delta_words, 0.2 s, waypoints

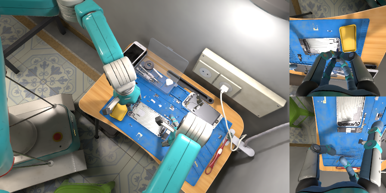R 142 704 105, 0 100 0, 99 0 16, 16, tips 0 -15 111, 93 0 111, 0 14 111, -95 0 110. L -20 691 245, 10 99 -3, -99 10 -12, 3, tips 0 8 123, 8 0 123, 0 -8 123, -9 0 123. Base. Camera 785, 4 93 36, 100 -5 0

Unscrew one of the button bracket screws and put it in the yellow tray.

R right 0 open 1i503500496m500500500r499500499 L left 2 down 2 away 1 tipnear 3 ccw 31 tipleft 1 close 3t500490494i483502489m502516490r518502489 B500500500
